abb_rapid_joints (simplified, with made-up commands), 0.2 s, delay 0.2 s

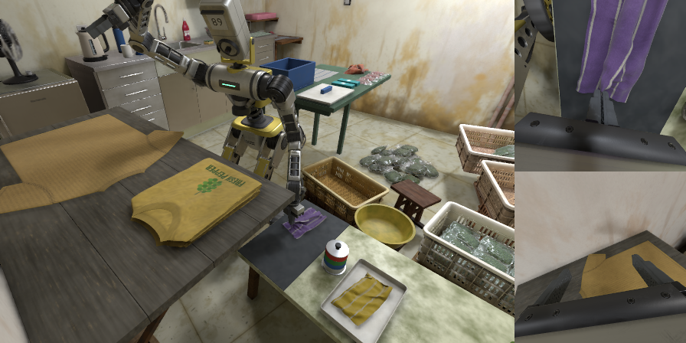R joints 130 33 -77 87 60 -106 -120, 515 -226 900, 81 -35 -46, -39 -92 1, 110. L joints -29 3 25 94 15 -68 -45, 152 368 59, 0 0 -100, 31 95 0, 2. Torso joints 266. Base. Camera 1018 773 1003, -68 -47 -56, -56 83 -2
T_ROB_R: MoveAbsJ [130.1,32.8,-77.3,86.6,59.9,-106.4,-119.5], v10, fine, tool0;
T_ROB_R: g_MoveTo 110.0;
T_ROB_L: MoveAbsJ [-28.9,2.6,25.2,93.5,14.9,-68.4,-44.8], v10, fine, tool0;
T_ROB_L: g_MoveTo 1.8;
Set_torso [266.3];
Set_base [0.0,0.0,0.0];

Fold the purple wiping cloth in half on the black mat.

T_ROB_L: MoveAbsJ [-25.3,1.7,21.2,85.1,11.6,-62.2,-45.5], v200, fine, tool0;
T_ROB_L: g_MoveTo 0.0;
Set_base [0.0,0.1,0.0];
